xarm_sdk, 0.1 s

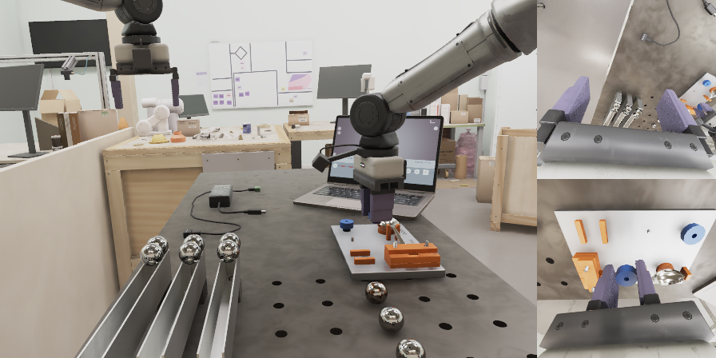R 348 -418 1035, 0 0 -100, 100 -6 0, 27. L 542 -34 1242, 0 0 -100, 0 -100 0, 94. Base. Camera -298 -71 1262, 95 -22 -22, -23 -97 -4
right.set_servo_cartesian([348.4, -418.1, 1035.2, -179.9, 0.3, 86.8])
right.set_gripper_position(243)
left.set_servo_cartesian([542.4, -33.9, 1241.9, 180.0, 0.0, 0.1])
left.set_gripper_position(850)
base.move(0.0, 0.0, 0.0)

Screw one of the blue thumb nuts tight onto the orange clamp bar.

right.set_servo_cartesian([326.9, -430.6, 1035.2, -180.1, -0.2, 114.3])
right.set_gripper_position(162)
left.set_servo_cartesian([542.2, -34.0, 1241.9, 180.0, 0.0, 0.1])
